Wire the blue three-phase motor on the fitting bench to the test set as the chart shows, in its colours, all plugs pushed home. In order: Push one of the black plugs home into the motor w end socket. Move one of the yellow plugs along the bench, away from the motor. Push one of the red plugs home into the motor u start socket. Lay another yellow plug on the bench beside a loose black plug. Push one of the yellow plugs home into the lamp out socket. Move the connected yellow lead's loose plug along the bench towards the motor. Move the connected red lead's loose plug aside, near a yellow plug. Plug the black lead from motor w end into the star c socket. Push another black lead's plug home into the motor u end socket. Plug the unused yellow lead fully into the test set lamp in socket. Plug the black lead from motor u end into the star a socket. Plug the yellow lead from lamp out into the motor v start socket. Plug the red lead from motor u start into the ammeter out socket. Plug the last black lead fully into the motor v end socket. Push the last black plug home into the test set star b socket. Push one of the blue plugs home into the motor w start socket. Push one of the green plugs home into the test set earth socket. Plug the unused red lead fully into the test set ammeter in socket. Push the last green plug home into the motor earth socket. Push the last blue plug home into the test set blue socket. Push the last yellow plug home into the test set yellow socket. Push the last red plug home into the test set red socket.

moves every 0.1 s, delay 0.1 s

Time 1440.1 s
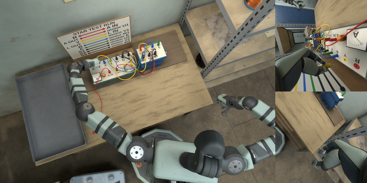C577 R624825304513594469461533586017t513518604i513560605m505536563r492534556e672742255 L433818372496576564400499496001t510472605i514454606m505462553r492464547e438752282

L500523500506499499500
L502512498t505481493i503518492
L503504498501499500500t505487496i502512495
Lt503488497i501511496
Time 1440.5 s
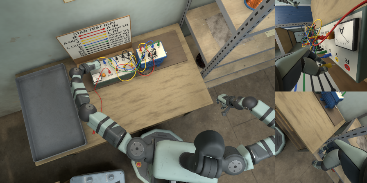C577 R624825304513594469461533586017t513518604i513560605m505536563r492534556e672742255 L433826374496571570400500494001t510472605i515454606m505462553r492464547e439762282

hold
hold
hold
hold
L502498499
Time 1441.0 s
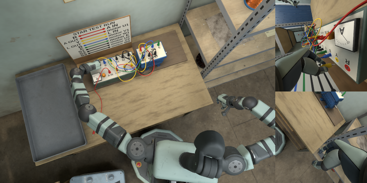C577 R624825304513594469461533586017t513518604i513560605m505536563r492534556e672742255 L433827373496571570400500494002t510473605i513453606m505462553r492464547e438762282

L503498499
L502498499
hold
hold
L502502496501501493500
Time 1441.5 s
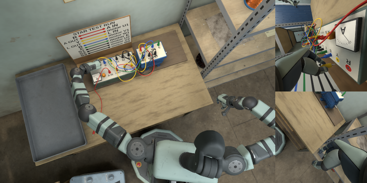C577 R624825304513594469461533586017t513518604i513560605m505536563r492534556e672742255 L433826374496571570400500494002t510473605i513453606m505462553r492464547e438761282

L502505494501501487500
L501507493500500490500t503487496i502513496
L502504495t503488496i502512496
L501501497
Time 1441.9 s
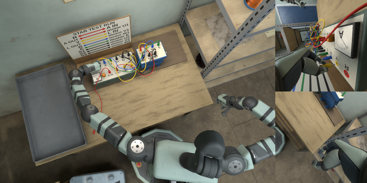C577 R624825304513594469461533586017t513518604i513560605m505536563r492534556e672742255 L434828372505571571401513494002t510473605i513453606m505462553r492464547e440769282

L501499498t503486496i502513495
Li502512496
hold
hold
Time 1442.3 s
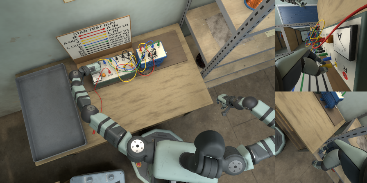C577 R624825304513594469461533586017t513518604i513560605m505536563r492534556e672742255 L434829372505570571401513494002t510473605i513454606m505462553r492464547e440769282

hold
L502499500500500499500
L502500501
L502502500500500499500
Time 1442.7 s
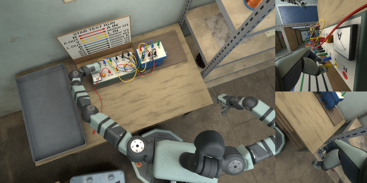C577 R624825304513594469461533586017t513518604i513560605m505536563r492534556e672742255 L434829372506570571401514494002t510473605i513454606m505462553r492464547e440770282

L502502499
L501502499
L501501499
L501501499
